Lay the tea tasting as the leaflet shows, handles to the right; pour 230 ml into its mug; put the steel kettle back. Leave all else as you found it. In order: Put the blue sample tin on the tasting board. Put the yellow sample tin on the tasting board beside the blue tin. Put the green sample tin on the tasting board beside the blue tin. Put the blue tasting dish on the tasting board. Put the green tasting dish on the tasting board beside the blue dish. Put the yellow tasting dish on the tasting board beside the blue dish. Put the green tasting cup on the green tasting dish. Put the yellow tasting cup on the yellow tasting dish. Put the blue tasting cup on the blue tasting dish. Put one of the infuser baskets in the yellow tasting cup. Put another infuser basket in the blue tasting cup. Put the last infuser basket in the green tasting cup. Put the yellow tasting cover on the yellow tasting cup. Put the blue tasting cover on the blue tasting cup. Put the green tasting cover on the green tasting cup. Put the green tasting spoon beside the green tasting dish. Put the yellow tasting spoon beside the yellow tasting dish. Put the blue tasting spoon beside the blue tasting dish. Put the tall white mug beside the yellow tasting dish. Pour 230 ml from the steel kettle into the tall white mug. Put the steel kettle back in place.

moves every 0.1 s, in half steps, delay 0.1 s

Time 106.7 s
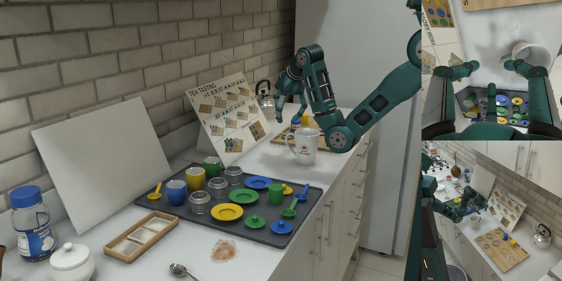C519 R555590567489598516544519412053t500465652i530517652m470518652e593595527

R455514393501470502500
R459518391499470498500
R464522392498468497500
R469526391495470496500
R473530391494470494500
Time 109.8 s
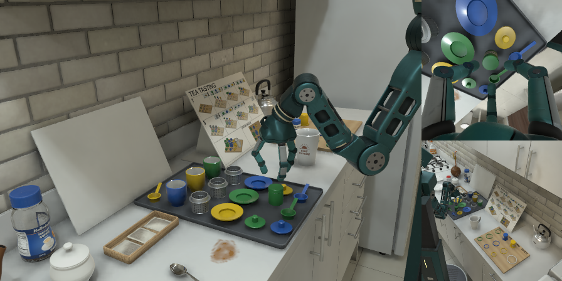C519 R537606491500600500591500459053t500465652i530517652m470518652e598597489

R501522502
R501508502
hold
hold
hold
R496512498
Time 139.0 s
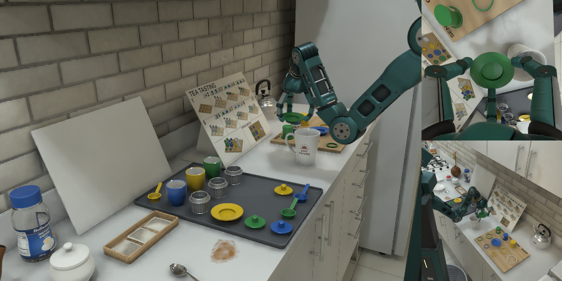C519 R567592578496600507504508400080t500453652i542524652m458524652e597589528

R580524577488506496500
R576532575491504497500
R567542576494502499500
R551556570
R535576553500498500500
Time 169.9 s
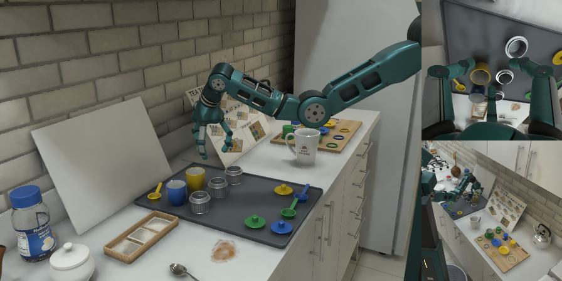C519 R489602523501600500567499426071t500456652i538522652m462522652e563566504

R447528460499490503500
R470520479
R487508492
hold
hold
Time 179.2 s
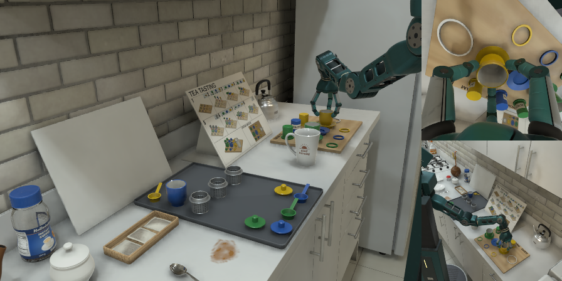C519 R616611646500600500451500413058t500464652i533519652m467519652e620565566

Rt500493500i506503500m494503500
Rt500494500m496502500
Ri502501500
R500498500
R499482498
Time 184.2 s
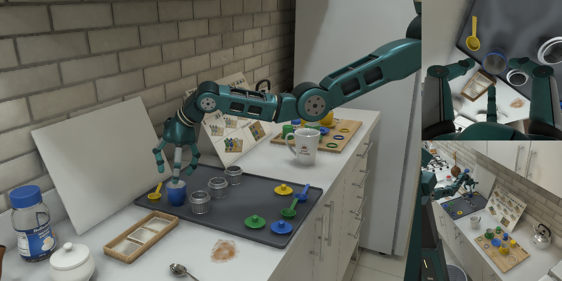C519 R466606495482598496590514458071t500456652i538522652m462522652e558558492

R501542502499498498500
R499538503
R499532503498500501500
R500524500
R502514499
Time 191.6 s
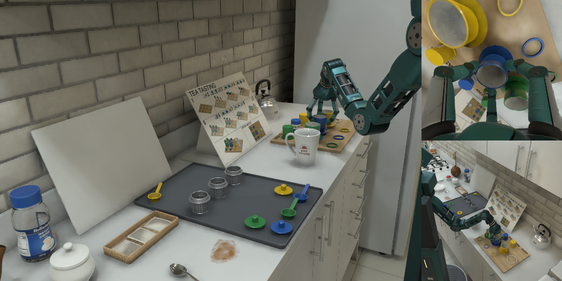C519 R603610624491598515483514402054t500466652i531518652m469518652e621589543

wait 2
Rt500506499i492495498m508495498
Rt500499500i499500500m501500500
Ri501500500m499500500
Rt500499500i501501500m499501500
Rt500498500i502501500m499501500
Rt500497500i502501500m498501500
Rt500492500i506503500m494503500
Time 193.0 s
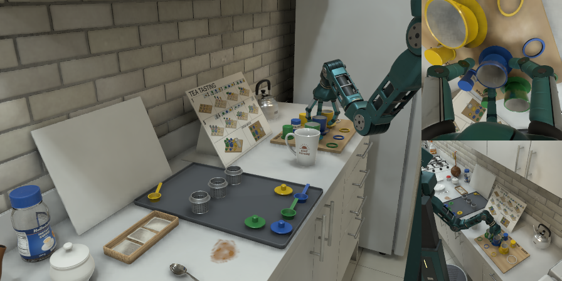C519 R603611624491598516483514402072t500456652i538522652m461522653e621589543

R499466498
R497462495
R494470494497498499500
R495484496
hold
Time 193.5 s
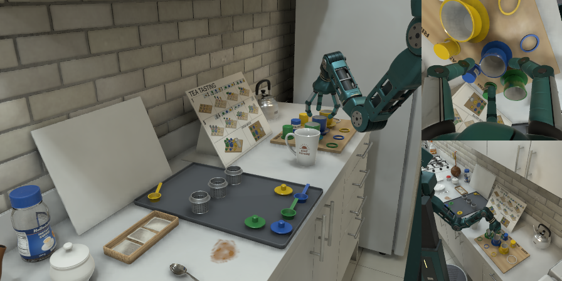C519 R602603623491598515484513402072t500456652i538522652m461522653e620587545

hold
hold
R488494486500498500500t500505500i496498500m504497500
R472486468500494500500
R451478448499486498500t500501500i499500500m501499500
R437472434496482498500t500504499i494497499m506496499
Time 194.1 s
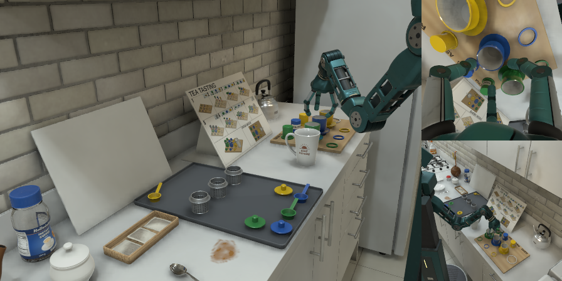C519 R599601619490599514487513402065t500460653i536521652m464521653e618587545

R428470423496480498500t500501500i498499500m502499500
R424472418496478498500t500505499i495497499m505497499
R422476418496476498500t500499500i501501500m499501500
R423480419496474498500
R422484418495474496500t500498501i502501501
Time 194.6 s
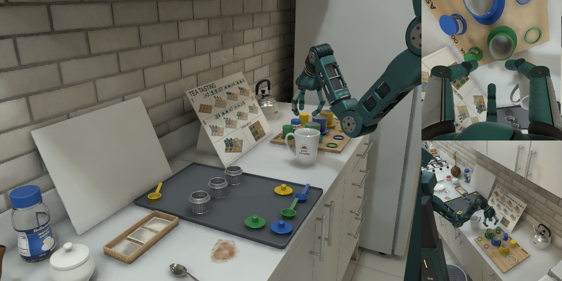C519 R581595602490599511504511401058t500463652i532519652m468518652e609589539

R420488416495474496500
R420490416496472498500
R422496418496472498500
R422500418498472497500
R420504416498472497500
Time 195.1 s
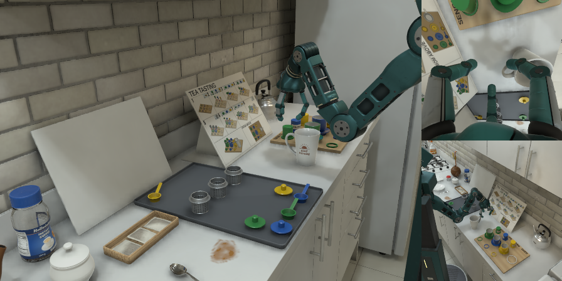C519 R559592578492600505530508405062t500460653i534520653m466519652e599588531

R420508416498472497500
R422512418498472497500
R422518418498472497500
R422522418498472497500
R424524418498474497500
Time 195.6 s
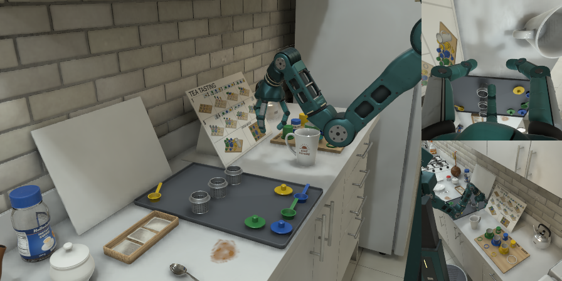C519 R538595557495600502553505415062t500460653i534520653m466520652e590588521

R424528418498476497500
R423532419498476497500
R424536421499476498500
R429540425501478497500
R434540429501480497500
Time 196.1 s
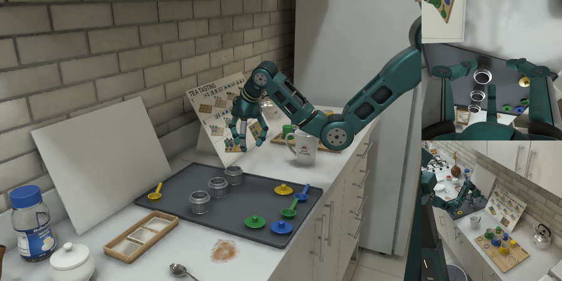C519 R518604537499600501571501429062t500460653i534520653m466520652e583586510

R449534445500486500500
R466526463498490501500
R483516482
hold
hold
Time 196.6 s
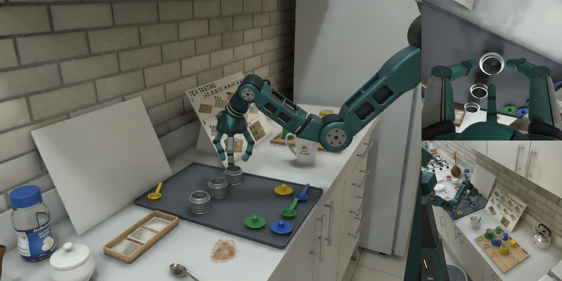C519 R508611526500600500577500436062t500460653i534520653m466520652e579584505

hold
R501516502
R501532502
R501536502
R500528500
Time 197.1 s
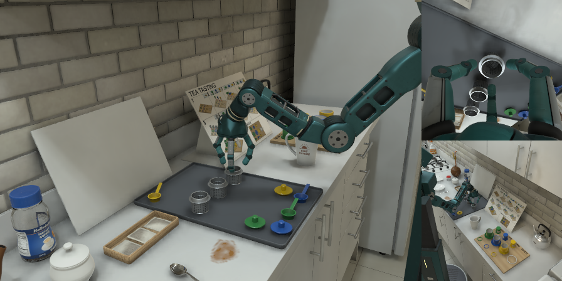C519 R509615526500600500577500436062t500460653i534520653m466520652e580586504

R500516500
hold
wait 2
Rt500506500i495497500m504498501
hold
Rt500506500m504498500
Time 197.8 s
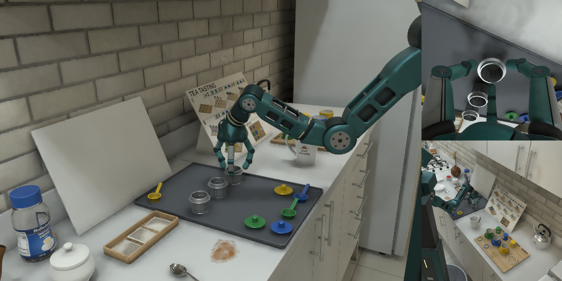C519 R509617526500600500577500436062t500461653i534520653m466520652e582587504

Rt500506500i495497500m505497500
Rt500506500i495497500m505497500
Rt500506500m505497500
Rt500501500i495497500m501499500
R500502500t500504498i496498498m504497498
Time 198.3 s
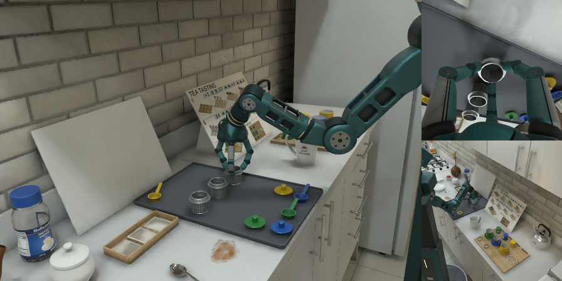C519 R509617527499600500577500436045t500470653i527516653m472516653e582587504

Rt500507497i492496497m509495497
Rt500511496i489493495m513492495
R501492502
R504476507i488493495
R517462522500504500500
R540458546500512500500
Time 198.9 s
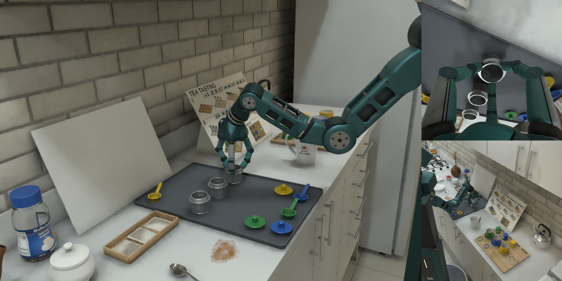C519 R509615527500600500577500436044t500471652i526515653m473516653e581586505

R557456565500518500500
R566454574500522500500
R566454578502522499500
R566456578501524497500
R566456578499524498500
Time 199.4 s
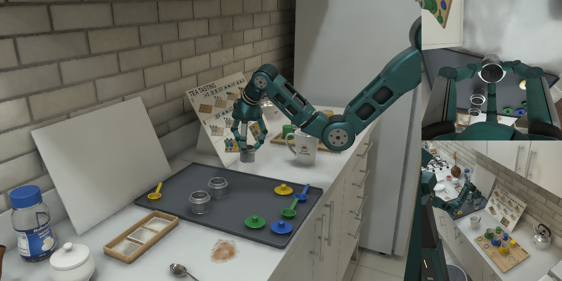C519 R523604542499600500566501425044t500471652i526515653m473516653e584587512

R569458579500526500500
R570460581502526499500
R570462581501526497500
R570466581499526498500
R571472582500528500500
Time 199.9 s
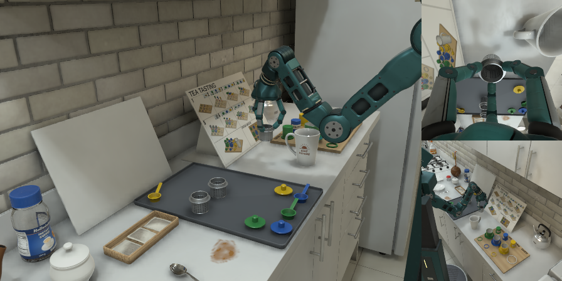C519 R541593563499600500548501412044t500471652i526515653m473516653e587585524

R571474582502528499500
R572476584502528499500
R572480584501528497500
R572482584500528500500
R572486584500526500500
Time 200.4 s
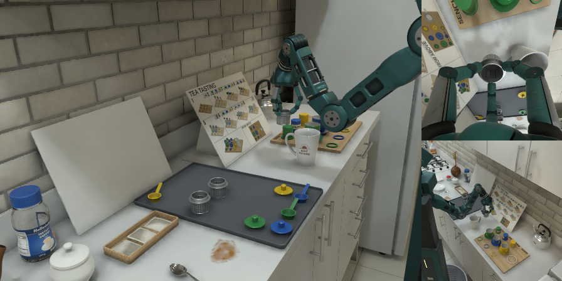C519 R560587584500600500525500403044t500471652i526515653m473516653e593581537

R573490586502526499500
R573494586502526499500
R573496586502526499500
R573500586500524500500
R573502586500524500500
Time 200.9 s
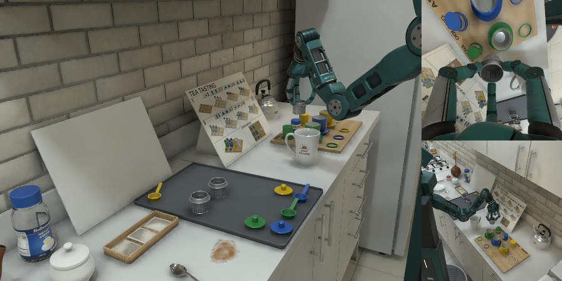C519 R579585606500600500501500400044t500471652i526515653m473516653e602576550

R574506583502524499500
R574508583503522501500
R572512584503520501500
R572514584502520499500
R571516582502518499500
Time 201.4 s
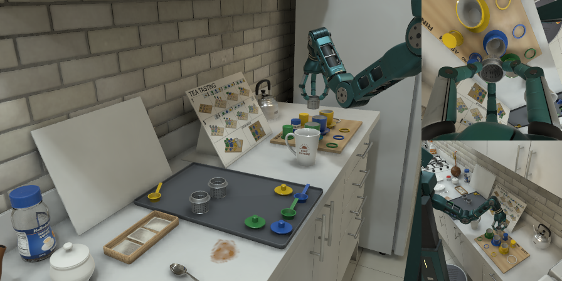C519 R598587627500600500481500402044t500471652i526515653m473516653e612570561

R570516581503518501500
R559518567503514501500
R540522546502510499500
R519518526
R506510508
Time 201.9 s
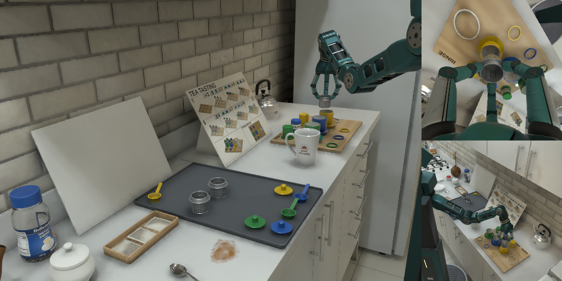C519 R614592645500600500468500405044t500471652i526515653m473516653e620560569

hold
R499500498t500509497i487494495m513494495
Ri487494495m513494495
R502502499i487494495m513494495
R504504499i487494495m513494495
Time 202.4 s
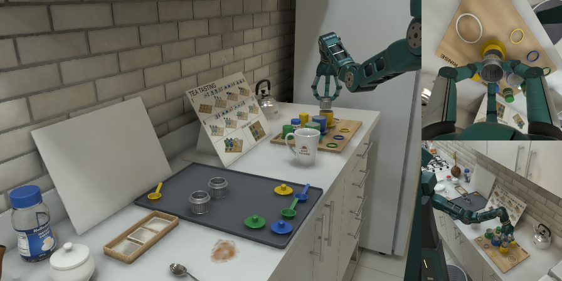C519 R615593646500600500468500405044t500471652i526515653m473516653e620560569

R506508498498500501500i487494495m513494495
R506510498496500501500i487494495m513494495
R503510498i487494495m513494495
R502508499i487494495m513494495
R500510500i487494495m513494495
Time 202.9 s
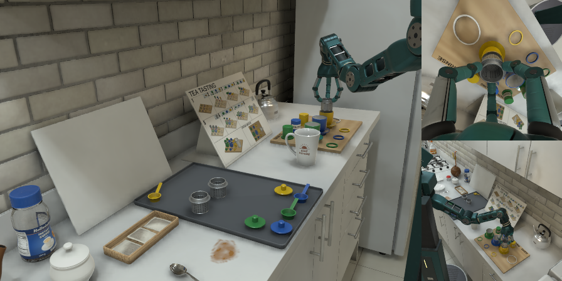C519 R616595646500600498468498405044t500471652i526515653m473516653e621560569

R500512500i487494495m513494495
R499512498i487494495m513494495
R499512498i487494495m513494495
R500510500i487494495m513494495
R500510500i487494495m513494495
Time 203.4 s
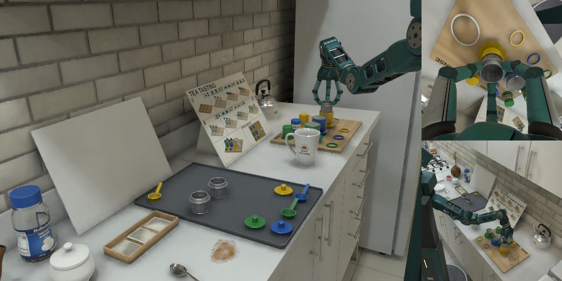C519 R616598646500600498468498405044t500471652i526515653m473516653e621561569

R500510500i487494495m513494495
R500510500i487494495m514494495
R500510500i487494495m514494495
R502512499i486494495m514494495
R502512499i486494495m514494495
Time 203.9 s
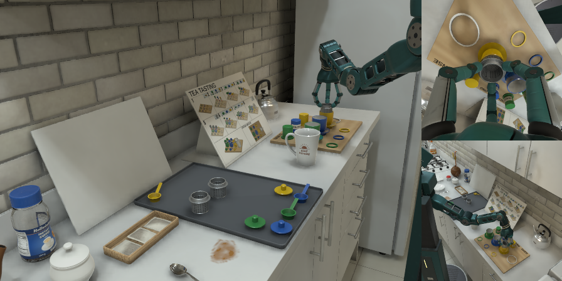C519 R616600646500600498468499405044t500471652i526515653m473516653e621562568

R500512500i487494495m514494495
R500510500i487494495m514494495
R499510498i486494495m514494495
R500510500i486494494m514494495
R500510500i486494495m514494495
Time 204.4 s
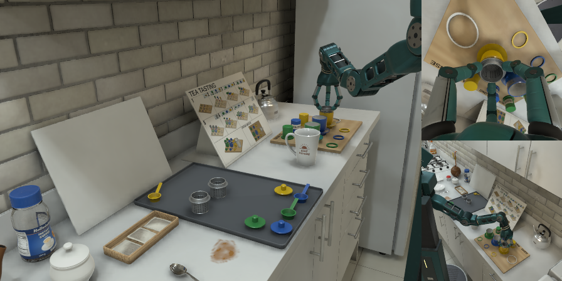C519 R616604646500600498467498405044t500471652i526515653m473516653e622563567

R500508500i486494495m514494495
Ri486494495m514494495
Ri486494494m514494495
Ri486494494m514494495
R502500499i486494494m514494495
Rt500504499i493497498m507497498
Rt500501500i500500501m501500500
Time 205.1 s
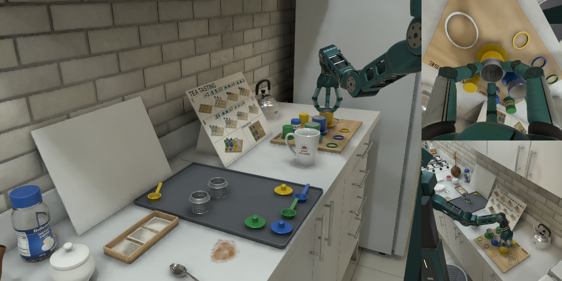C519 R616605646500600498468498405044t500471652i526515652m473516653e622564567

Rt500499500i501501500m499501500
Rt500498500i502501500m498501500
Rt500498500m498501500
Rt500497500i502501500m498501500
Rt500492500i506503500m494503500
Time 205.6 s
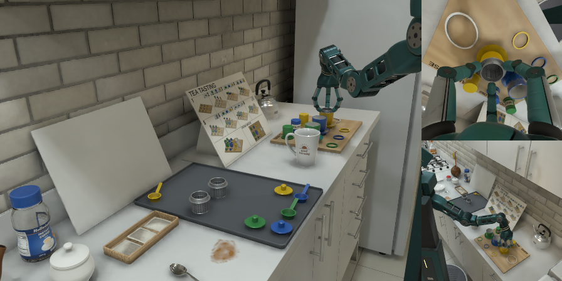C519 R617605646500600498468498405049t500469653i528516653m470517653e622564567

Rm496503500
hold
hold
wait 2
R499488498
R498468497
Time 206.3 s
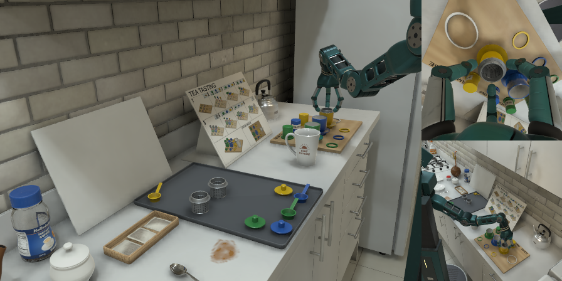C519 R617605646500600498468498405062t500461653i534520653m466520653e622564567

R482460481500496500500
R457468449500490500500
R437482422500484500500
R426488410500482500500
R424490407497480499500
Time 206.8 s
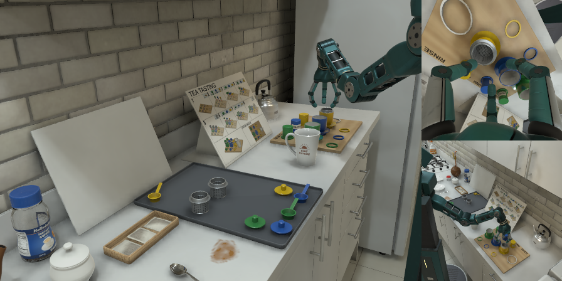C519 R609598637500600499473499404062t500461653i534520653m466520653e618569563

R425492408497480499500
R425494408498478501500
R423494409498478501500
R422494408497476499500
R424496407497474499500
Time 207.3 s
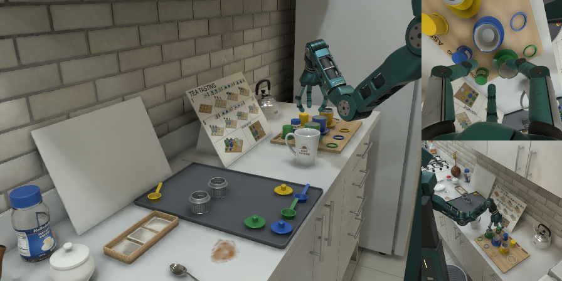C519 R589596614500600500492500400062t500461653i534520653m466520653e609580550

R424498407498474501500
R425500408498474501500
R423500409500472500500
R423502409500470500500
R425504408497470499500
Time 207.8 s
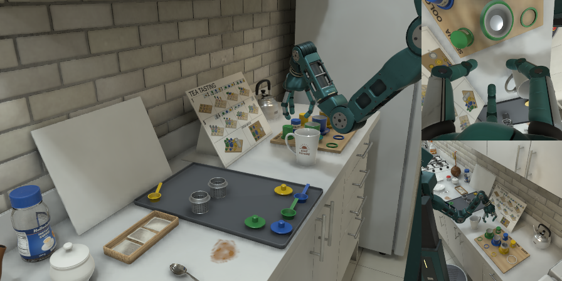C519 R569595591500600500515500401062t500461653i534520653m466520653e600585538

R425504408497470499500
R423506409498470501500
R425508408498470501500
R425510408498470501500
R425510408501470502500
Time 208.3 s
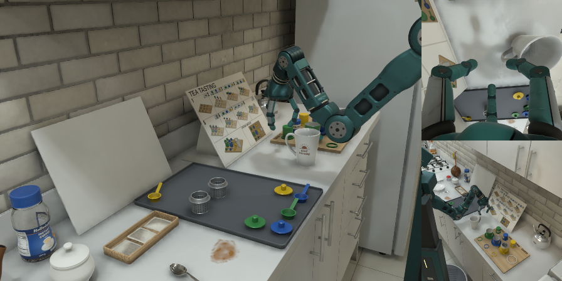C519 R549596568501600499541499409062t500461653i534520653m466520653e592587526

R424512411501470502500
R424514411498472501500
R424514411498472501500
R426516410498472501500
R426518410499472503500
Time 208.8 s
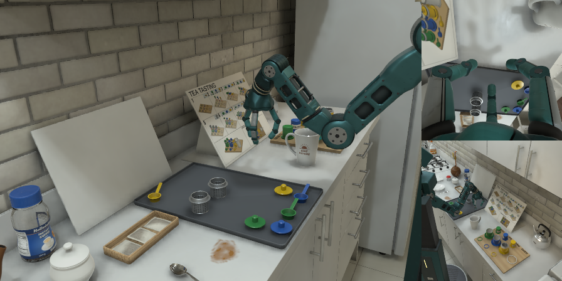C519 R530600545501600500563499422062t500461653i534520653m466520653e585587514

R426520410501474502500
R426520410501476502500
R426522410498476501500
R427522412498476501500
R429520415499478503500
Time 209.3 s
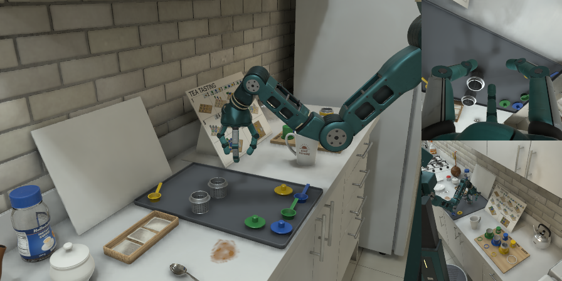C519 R510605522501600500579499439062t500461653i534520653m466520653e578584503

R438518428499482503500
R455518446499488503500
R473514467499494503500
R490508488
R497502499
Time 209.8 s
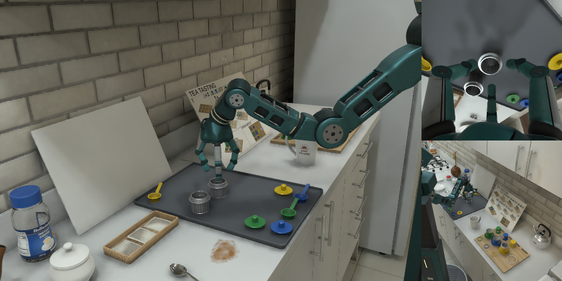C519 R496610505500600500587500451062t500461653i534520653m466520653e572578496

R501500502500500500500
hold
R500506500
R498516501
R501526502
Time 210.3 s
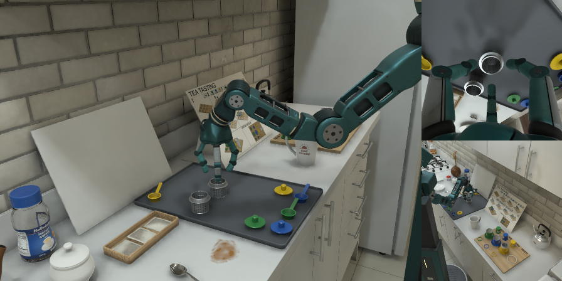C519 R496610505500600500587500451062t500461653i534520653m466520653e572578495

R501526502
R500524500500498500500
R500522500
R500516500
hold
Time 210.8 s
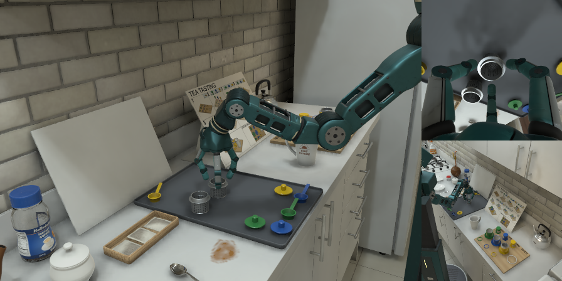C519 R496617505500600500587500451062t500461653i534520653m466520653e574580496

hold
R500500500
hold
Rt500506500i495497500m505497500
hold
Rt500506500i495497500m505497500
Rt500506500i495497500m505497500
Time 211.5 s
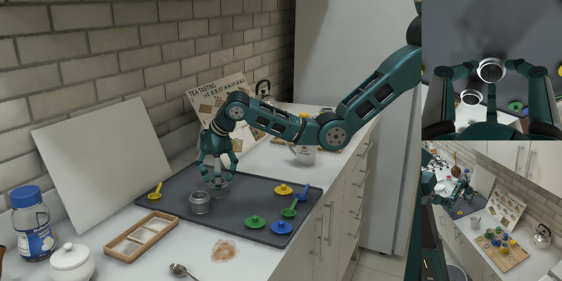C519 R496618505500600500587500451054t500465653i531518653m469518653e574580496

Rt500506500i495497500m505497500
Rt500506500i495497500m501500500
Rt500501499i494497499m500500499
Rt500505498i495497498m506497498
Rt500508497i491495496m511494496
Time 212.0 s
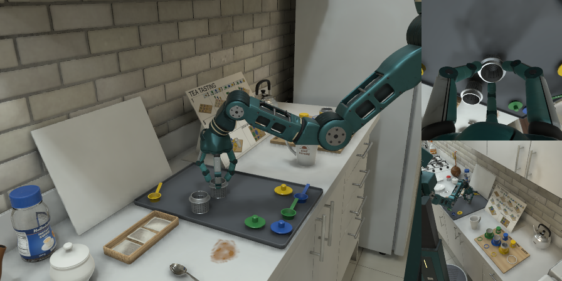C519 R496617505500600500587500451046t500470653i527516653m472516653e574580496

Rt500512496i488493495m514492495
R501492502t500511496
R504476507500502500500
R517462522500506500500t500510497i487493495
R540456546500510500500
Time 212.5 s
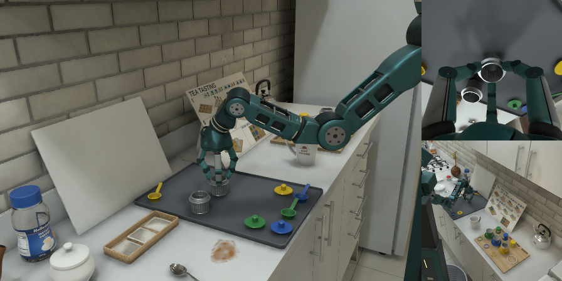C519 R496614506500600500587500451044t500471652i527515653m473516653e574580496

R559458567500514500500
R567454576500518500500
R568454577499520498500
R569454579499520498500
R569458579499522498500
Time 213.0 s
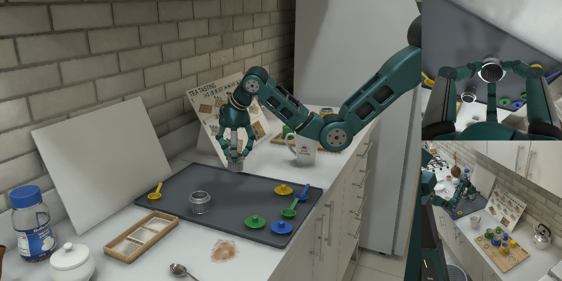C519 R510604521499600500580500440044t500471653i527515653m473516653e578584503

R570458581501522497500
R570460581501524497500
R571464582502524499500
R572468584502526499500
R571470585502526499500
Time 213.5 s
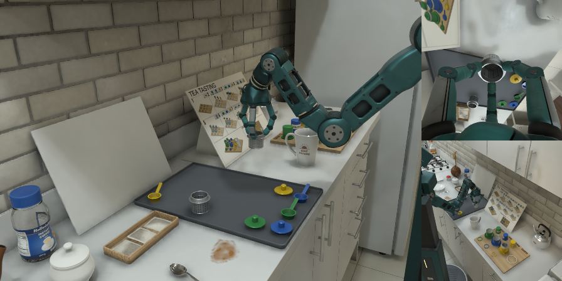C519 R530593544499600500565500424044t500471653i527515653m473516653e582585513

R566472588503526501500
R562474591505526504500
R562476591505526504500
R564480590504526502500
R568484589503526501500
